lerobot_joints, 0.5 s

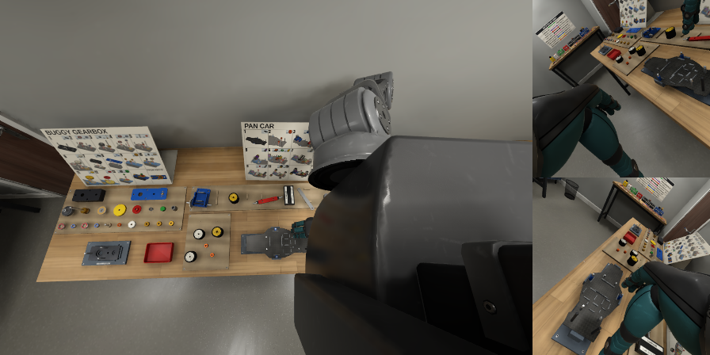R joints -48 52 -70 136 -70 -71 89, 5 -124 165, 1 1 -100, 99 11 1, 96, tips 15 -12 123, 21 106 124, 4 106 125, -13 107 122. L joints -29 54 -95 131 -71 -84 97, -37 128 159, 0 -1 -100, -99 13 0, 96, tips 15 12 123, 21 -106 124, 4 -106 125, -13 -107 122. Torso joints 657. Base. Head -87 69. Camera 163 -56 887, 2 -36 -93, -100 -6 0
{"right_j1.pos": -47.7, "right_j2.pos": 52.5, "right_j3.pos": -70.0, "right_j4.pos": 135.8, "right_j5.pos": -70.4, "right_j6.pos": -71.4, "right_j7.pos": 88.8, "right_grip.pos": 100, "right_thumb_x.pos": 14.9, "right_thumb_y.pos": -12.0, "right_thumb_z.pos": 123.1, "right_index_x.pos": 21.1, "right_index_y.pos": 105.7, "right_index_z.pos": 124.2, "right_middle_x.pos": 3.9, "right_middle_y.pos": 106.3, "right_middle_z.pos": 125.3, "right_ring_x.pos": -12.5, "right_ring_y.pos": 106.7, "right_ring_z.pos": 121.6, "left_j1.pos": -28.5, "left_j2.pos": 54.1, "left_j3.pos": -95.3, "left_j4.pos": 131.3, "left_j5.pos": -70.7, "left_j6.pos": -83.7, "left_j7.pos": 97.4, "left_grip.pos": 100, "left_thumb_x.pos": 15.0, "left_thumb_y.pos": 12.0, "left_thumb_z.pos": 123.1, "left_index_x.pos": 21.1, "left_index_y.pos": -105.7, "left_index_z.pos": 124.2, "left_middle_x.pos": 4.0, "left_middle_y.pos": -106.2, "left_middle_z.pos": 125.3, "left_ring_x.pos": -12.6, "left_ring_y.pos": -106.9, "left_ring_z.pos": 121.5, "t1.pos": 656.8, "forward.pos": 0.0, "left.pos": 0.0, "turn_left.pos": 0.0, "pan.pos": -86.7, "tilt.pos": 69.0}

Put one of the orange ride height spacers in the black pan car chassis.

{"right_j1.pos": -47.7, "right_j2.pos": 52.5, "right_j3.pos": -70.0, "right_j4.pos": 135.8, "right_j5.pos": -70.4, "right_j6.pos": -71.5, "right_j7.pos": 88.8, "right_grip.pos": 100, "right_thumb_x.pos": 14.9, "right_thumb_y.pos": -12.0, "right_thumb_z.pos": 123.1, "right_index_x.pos": 21.1, "right_index_y.pos": 105.6, "right_index_z.pos": 124.3, "right_middle_x.pos": 3.9, "right_middle_y.pos": 106.3, "right_middle_z.pos": 125.3, "right_ring_x.pos": -12.6, "right_ring_y.pos": 106.7, "right_ring_z.pos": 121.6, "left_j1.pos": -28.5, "left_j2.pos": 54.1, "left_j3.pos": -95.3, "left_j4.pos": 131.3, "left_j5.pos": -70.7, "left_j6.pos": -83.7, "left_j7.pos": 97.3, "left_grip.pos": 100, "left_thumb_x.pos": 15.0, "left_thumb_y.pos": 12.0, "left_thumb_z.pos": 123.1, "left_index_x.pos": 21.1, "left_index_y.pos": -105.6, "left_index_z.pos": 124.2, "left_middle_x.pos": 4.0, "left_middle_y.pos": -106.2, "left_middle_z.pos": 125.3, "left_ring_x.pos": -12.6, "left_ring_y.pos": -106.9, "left_ring_z.pos": 121.5, "t1.pos": 656.8, "forward.pos": 19.8, "left.pos": 2.2, "turn_left.pos": -11.5, "pan.pos": -86.7, "tilt.pos": 69.0}
